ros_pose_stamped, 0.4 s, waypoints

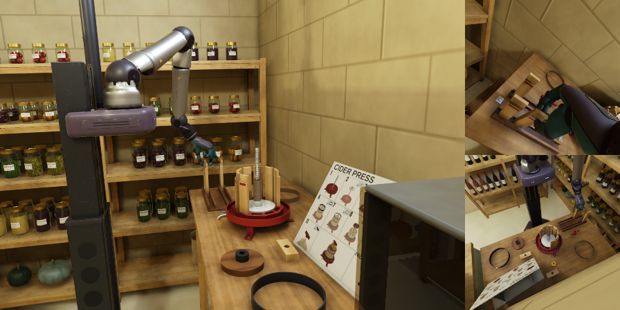R 364 322 166, 0 0 -100, 100 -1 0, 21, tips 15 29 124, 24 64 126, 7 66 125, -10 40 66, -21 39 59. Base. Camera 199 -1204 515, 19 96 -20, 98 -20 -3
pose: {position: {x: 0.3637, y: 0.3217, z: 0.1658}, orientation: {x: 0.711, y: 0.703, z: -0.002, w: 0.001}}
gripper: {position: 0.0205}
thumb: {thumb_x: 0.0151, thumb_y: 0.0294, thumb_z: 0.1240}
index: {index_x: 0.0240, index_y: 0.0642, index_z: 0.1257}
middle: {middle_x: 0.0066, middle_y: 0.0657, middle_z: 0.1249}
ring: {ring_x: -0.0096, ring_y: 0.0402, ring_z: 0.0659}
little: {little_x: -0.0210, little_y: 0.0387, little_z: 0.0595}
base: {forward: 0.0000, left: 0.0000, turn_left: 0.000}

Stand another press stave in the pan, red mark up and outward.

pose: {position: {x: 0.3637, y: 0.3216, z: 0.1390}, orientation: {x: 0.711, y: 0.703, z: -0.001, w: 0.001}}
gripper: {position: 0.0119}
thumb: {thumb_x: 0.0151, thumb_y: 0.0339, thumb_z: 0.1243}
index: {index_x: 0.0240, index_y: 0.0572, index_z: 0.1252}
middle: {middle_x: 0.0066, middle_y: 0.0617, middle_z: 0.1249}
little: {little_x: -0.0209, little_y: 0.0397, little_z: 0.0599}
